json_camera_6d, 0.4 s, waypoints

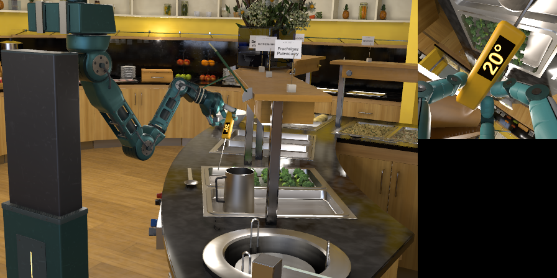R 65 -80 1998, 50 47 73, -84 5 54, 26, tips 0 -38 153, 11 7 146, -11 6 146. Camera 1568, 3 -98 -21
{"arm": {"position": [0.065, -0.080, 1.998], "rotation": [-0.219, 0.882, -0.417, -0.838, 0.049, 0.544], "gripper": 0.026, "thumb": [0.000, -0.038, 0.153], "index": [0.011, 0.007, 0.146], "middle": [-0.011, 0.006, 0.146]}}

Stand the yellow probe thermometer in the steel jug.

{"arm": {"position": [0.110, -0.107, 1.994], "rotation": [-0.177, 0.975, -0.134, -0.785, -0.058, 0.616], "gripper": 0.011, "thumb": [0.000, 0.004, 0.133], "index": [-0.010, -0.007, 0.127], "middle": [0.009, -0.007, 0.130]}}
